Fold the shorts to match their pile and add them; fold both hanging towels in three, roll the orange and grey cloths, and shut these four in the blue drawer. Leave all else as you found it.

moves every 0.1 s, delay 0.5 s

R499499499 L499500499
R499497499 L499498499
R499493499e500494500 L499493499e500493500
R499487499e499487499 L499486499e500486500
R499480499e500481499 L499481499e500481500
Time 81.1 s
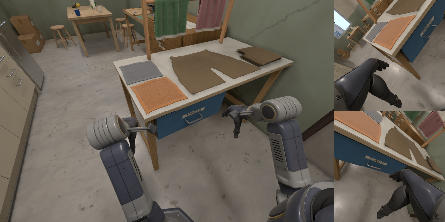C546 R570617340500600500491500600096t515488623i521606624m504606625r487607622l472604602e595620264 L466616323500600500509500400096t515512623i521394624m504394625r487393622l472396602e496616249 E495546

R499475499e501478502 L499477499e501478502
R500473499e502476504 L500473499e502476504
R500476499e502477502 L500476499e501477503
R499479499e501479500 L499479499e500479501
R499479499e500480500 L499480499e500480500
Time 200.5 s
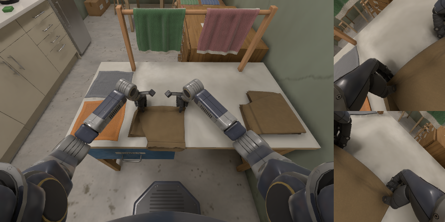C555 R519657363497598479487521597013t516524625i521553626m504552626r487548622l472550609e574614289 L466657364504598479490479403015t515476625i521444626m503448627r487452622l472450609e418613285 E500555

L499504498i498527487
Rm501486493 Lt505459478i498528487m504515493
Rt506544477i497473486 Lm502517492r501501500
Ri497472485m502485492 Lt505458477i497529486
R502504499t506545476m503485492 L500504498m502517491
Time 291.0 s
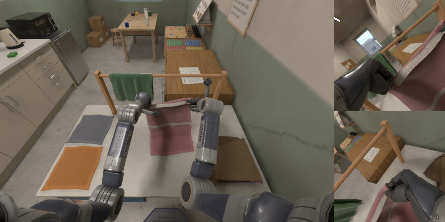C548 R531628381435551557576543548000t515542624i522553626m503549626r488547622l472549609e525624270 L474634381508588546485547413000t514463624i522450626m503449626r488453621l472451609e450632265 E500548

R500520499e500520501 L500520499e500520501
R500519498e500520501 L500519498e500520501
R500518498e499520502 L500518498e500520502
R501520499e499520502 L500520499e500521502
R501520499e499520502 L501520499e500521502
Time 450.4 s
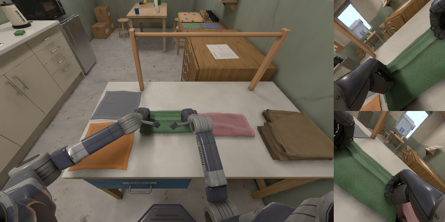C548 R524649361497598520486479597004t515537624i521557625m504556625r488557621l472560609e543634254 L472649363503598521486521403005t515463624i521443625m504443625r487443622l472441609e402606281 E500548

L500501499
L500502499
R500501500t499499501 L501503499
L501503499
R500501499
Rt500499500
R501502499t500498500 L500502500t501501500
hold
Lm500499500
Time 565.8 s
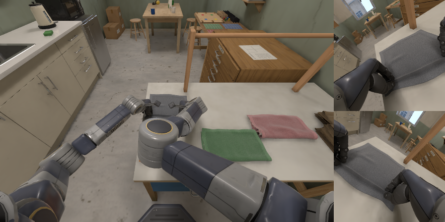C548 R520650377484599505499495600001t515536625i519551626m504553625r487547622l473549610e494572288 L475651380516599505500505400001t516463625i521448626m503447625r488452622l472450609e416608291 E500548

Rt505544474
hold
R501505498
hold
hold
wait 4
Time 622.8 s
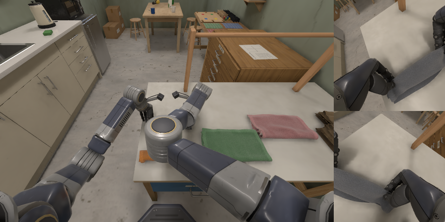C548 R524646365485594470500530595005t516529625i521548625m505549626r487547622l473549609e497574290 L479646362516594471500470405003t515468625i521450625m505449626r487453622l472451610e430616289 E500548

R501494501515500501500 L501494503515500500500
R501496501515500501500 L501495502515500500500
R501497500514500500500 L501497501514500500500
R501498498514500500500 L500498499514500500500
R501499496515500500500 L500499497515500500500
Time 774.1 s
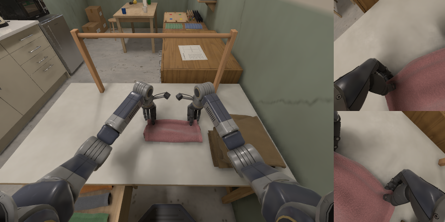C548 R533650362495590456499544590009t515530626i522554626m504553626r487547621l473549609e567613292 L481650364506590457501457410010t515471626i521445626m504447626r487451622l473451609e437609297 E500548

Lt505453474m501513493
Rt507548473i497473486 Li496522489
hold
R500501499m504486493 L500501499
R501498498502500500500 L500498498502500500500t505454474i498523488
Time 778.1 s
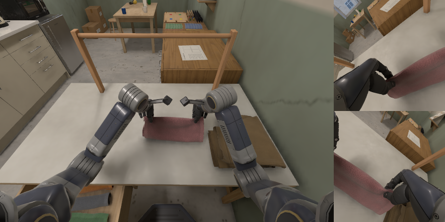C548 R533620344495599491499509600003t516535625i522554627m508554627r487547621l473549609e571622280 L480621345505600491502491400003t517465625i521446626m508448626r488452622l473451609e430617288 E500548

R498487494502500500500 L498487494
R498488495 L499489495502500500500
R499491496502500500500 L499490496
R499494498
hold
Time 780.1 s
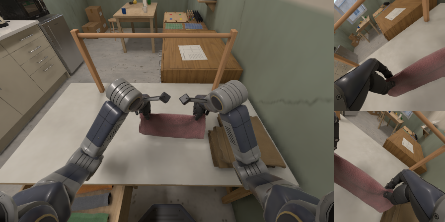C548 R531609339495600498499501600003t516536625i522554627m508554627r487547621l473549609e571619285 L479609340505600498502498400003t517465624i521446626m508448626r488452622l473451609e430614291 E500548

hold
B498501500
B489506501
R500499498 L499499498 B475513501
L497498495501500500500 B463520502
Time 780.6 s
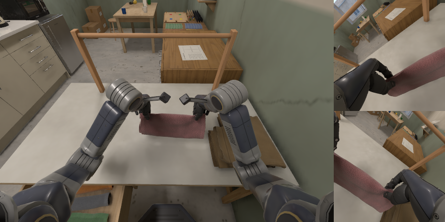C548 R531609339495600498499501600003t516536625i522554627m508554627r487547621l473549609e571619285 L479609340505600498502498400003t517465624i521446626m508448626r488452622l473451609e430614291 E500548

B455524502
B451526503
B454524502
B462520502
Lm497514492 B474514501
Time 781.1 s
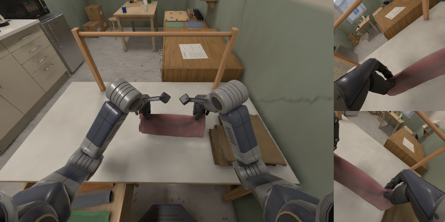C549 R531609338494600498499502600003t516535625i522554627m508554627r487547621l473549609e569619280 L478609339505600498502497400003t517465624i521446626m508448626r488452622l473451609e427614286 E500548

B488507501
B496504500
Lt506455475i498527487m504515493 B496508500
B491517499
L497497495 B486526499
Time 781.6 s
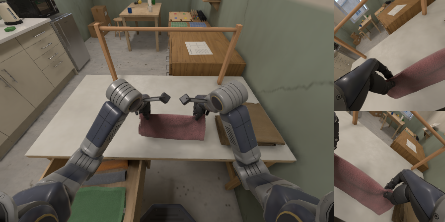C548 R532608340495600499499501600003t516536625i522554627m508554627r487547621l473549609e572619285 L479609341505600499502499400003t517465624i521446626m508448626r488452622l473451609e430614291 E500548

Lt505455474m502515491 B481534499
B478540499
Lm501516491 B475546499
B473551499
B470555499
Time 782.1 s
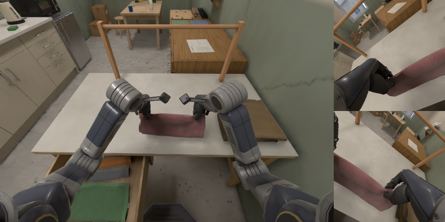C548 R531609338494600498499502600003t516536625i522554627m508554627r487547621l473549609e568619282 L478609339504600498502498400002t517465625i522446626m503448627r488452622l473451609e426614288 E500548

B469557498
B467560498
B467561499
B467561499
B468559498
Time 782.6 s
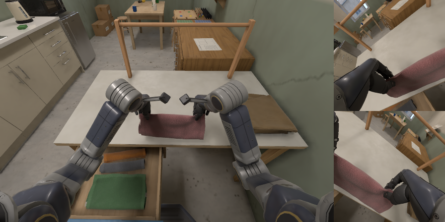C548 R531609339495600498499502600003t516536625i522554627m508554627r487547621l473549609e568619282 L479609340505600498502498400002t517464625i522446626m505448627r488452622l473451609e426614289 E500548

B469557498
B471554499
B473549499
B476544499
B479538499
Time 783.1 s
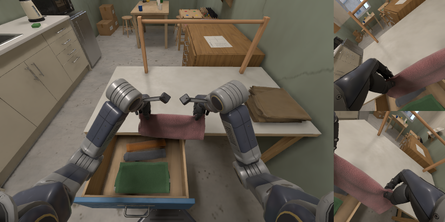C548 R532609339495600499499501600003t516536625i522554627m508554627r487547621l473549609e568619283 L479609340505600499502498400002t517464625i522446627m505448627r488452622l473451609e427614289 E500548

B483531499
B487524499
B491516500
B495508500
hold
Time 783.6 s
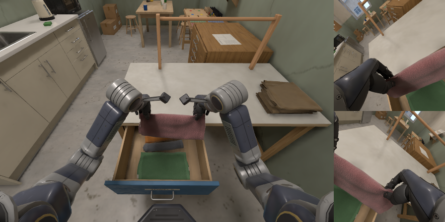C548 R532609339495600499499501600003t516536625i522554627m508554627r487547621l473549609e570619284 L479609340505600499502499400002t517464625i522446626m505448627r488452622l473451609e428614290 E500548

hold
hold
hold
hold
hold
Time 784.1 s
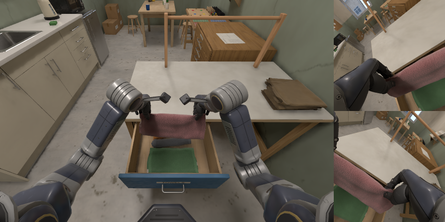C548 R532609339495600499499501600003t516536625i522554627m508554627r487547621l473549609e572619285 L479609340505600499502498400002t517464625i522446626m505448627r488452622l473451609e431614291 E500548

hold
hold
R500500499 L500500499
R500503496 L500503496
R500506492 L500506492
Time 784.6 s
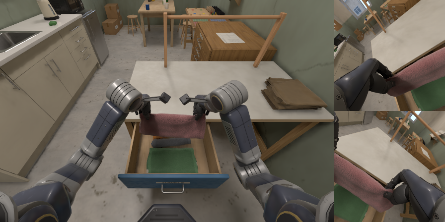C548 R532609339495600499499501600003t516536625i522554627m508554627r487547621l473549609e571619285 L479609340505600499502498400002t517464625i522446627m505448627r488452622l473451609e430614291 E500548

R501508490 L501508489
R501510490501500500500 L501510489501500500500
R501511490501499500500 L501511489
R501511489 L501512488
R501512489 L500513488
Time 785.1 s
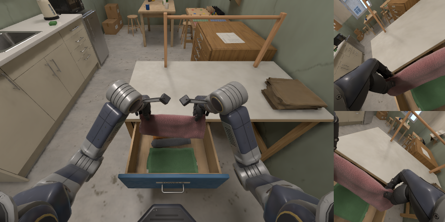C548 R532610337495600498499502600003t516536625i522554627m508554627r487547621l473549609e571620283 L479610339505600498502498400002t517464625i522446626m505448627r488452622l473451609e430616289 E500548

R501514489 L500514488501499500500
R500515488501500500500 L501514488
R501515488 L501515488
R501516488 L501517487
R501517488 L500518488
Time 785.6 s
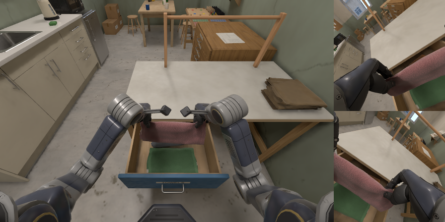C548 R532616332495600499498501600003t516536625i522554627m508554627r487547621l473549609e570626274 L479617333505600499502499400002t517464625i522445627m505448627r488452622l473451609e429622282 E500548

R500519488 L500518488
R500519488 L500519488
R501519488 L501519488e506511467
R501519488 L501520488e509510465
R501520489 L500520489
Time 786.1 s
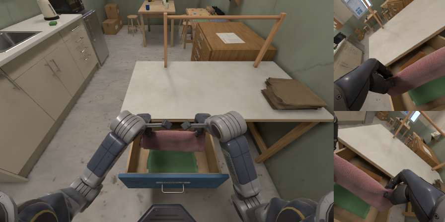C548 R533625327495600500498500600003t516536625i522554627m508554627r487547621l473549609e566632259 L480626327505600500502500400002t517464625i522445627m505448627r488452622l473451609e430628269 E500548

R501521490 L500521490
R501522491 L501521492
R501521492 L501520493
R501521494 L501520493
R500521494 L500521494
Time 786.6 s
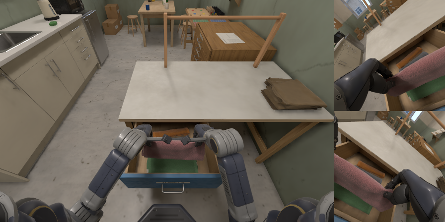C548 R533636321495600500498500600003t516536625i522554627m508554627r487547621l473549609e555636239 L480637321505600500502500400002t517464625i522445627m505448627r488452622l473451609e436634251 E500548

R500521494e481492479 L500521495
R500520495e483492482 L500521495
R500520496e487492485 L500521495
R500520496e490493487 L500519495
R500519497e492494490 L500519496
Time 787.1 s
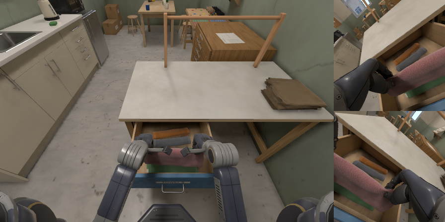C548 R533648317495600500498500600003t516536625i522554627m508554627r487547621l473549609e543633223 L480648318505600500502500400002t517464625i522445627m505448627r488452622l473451609e453634228 E500548

R500517498e493495492 L500518498
R500517498 L500517499
R501516499 L500516499
R500515499 L500515499
R500514499 L500514499
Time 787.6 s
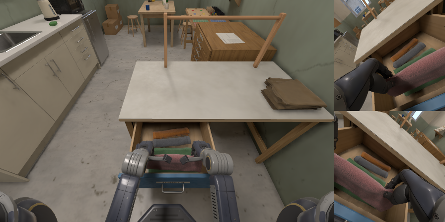C548 R533659316495600500498500600003t516536625i522554627m508554627r487547621l473549609e536629215 L480659316505600500502500400002t517464625i522445627m505448627r488452622l473451609e461630217 E500548

R500512499 L500512499
R500511499 L500511499
R500506499
L500502499
hold
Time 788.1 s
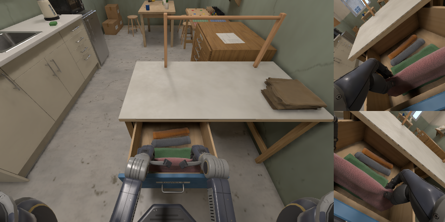C548 R533668315495600500498500600003t516536625i522554627m508554627r487547621l473549609e534628213 L481668316505600500502500400002t517464625i522445627m505448627r488452622l473451609e462629214 E500548

hold
hold
hold
L500499500
hold
L500499500
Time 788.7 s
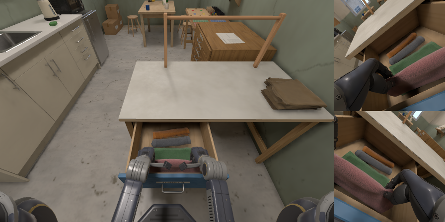C548 R533671315495600500498500600003t516536625i522554627m508554627r487547621l473549609e534627212 L481672316505600500502500400002t517464625i522445627m505448627r488452622l473451609e463628213 E500548

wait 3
R500502501 L500502500
R500505502 L500504501
R500506502500499500500 L500506501500500499500
R501506502 L501506502e503500501
R501507503 L501506502
R500507504 L500507503
R500507504 L500508504
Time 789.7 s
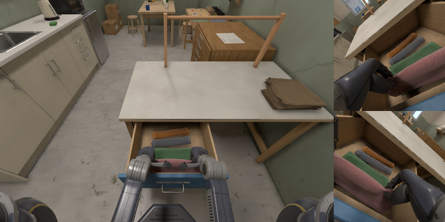C548 R533673316495600500498500600003t516536625i522554627m508554627r487547621l473549609e534628213 L481672316505600500502500400002t517464625i522445627m505448627r488452622l473451609e462629214 E500548

R500507505 L499507504
R500508505 L500507505
R500507506500500499500 L500507506499500500500
R500507507499500499500 L500508507
R500508507499500500500 L500508507
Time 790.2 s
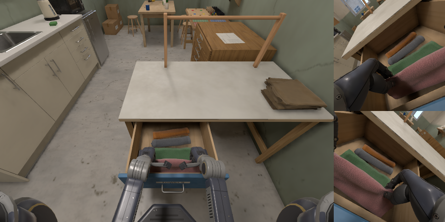C548 R534676318495600500497500600003t516536625i522554627m508554627r487547621l473549609e536629215 L481676318506600500502500400002t517464625i522445627m505448627r488452622l473451609e462629215 E500548

R500508507 L500508507499500500500
R499508507499500500500 L500508507
R499507508499500500500 L499508508499500500500
R499508508499500500500 L499508508498500500500
R500508508499500500500 L500507508
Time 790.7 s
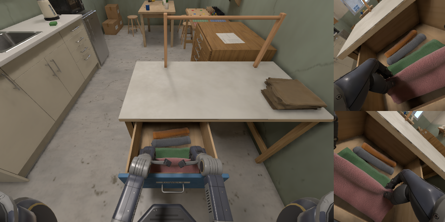C548 R534680321495600499497501600003t516536625i522554627m508554627r487547621l473549609e538631219 L481680321506600499502499400002t517464625i522445627m505448627r488452622l473451609e460631220 E500548

R500508508498500500500 L500508508498500499500
R499508508 L500508507
R499508508498500500500 L499508508498500500500
R499508507 L500508508498500500500
R500508508498500500500 L500508508498500500500
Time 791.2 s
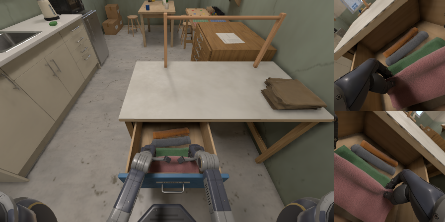C548 R534685326495600496497504600003t516535625i522554627m508554627r487547621l473549609e543633225 L481685326505600496502496400002t517465625i522446626m505448627r488452622l473451609e454634227 E500548

R500507508 L500507507498500500500
R500507508498500500500 L499507507498500500500
R500507507 L500507507498500500500
R500507507498500500500 L500507507498500500500
R500507506 L499507506498500500500
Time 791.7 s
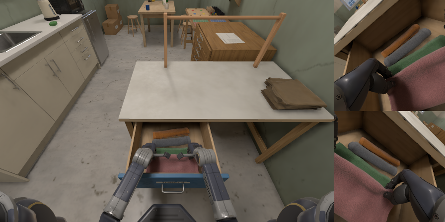C548 R533690330495600493497507600003t516535625i522554627m508554627r487547621l473549609e549635232 L481690330506600493502493400002t517465625i522446626m505448627r488453622l473451609e446636236 E500548

R500506506498500500500 L500507506498500499500
R499506506498500500500 L500506506498500499500
R500506506498500500500 L500506506498500500500e489496519
R500506505498500500500 L499506505497499500500
R500506504498500500500 L499506504
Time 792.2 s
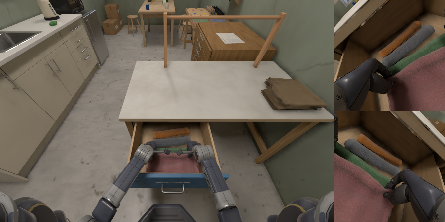C548 R533694334496599489497511599003t516535625i522554627m508554627r487547621l473549609e555636238 L481694334506599489502489401002t517465625i522446626m505448627r488453622l473451609e439635246 E500548

R500505503498500500500 L500505504498500500500
R500504503498500500500 L500504503498500500500
hold
R500501500
hold
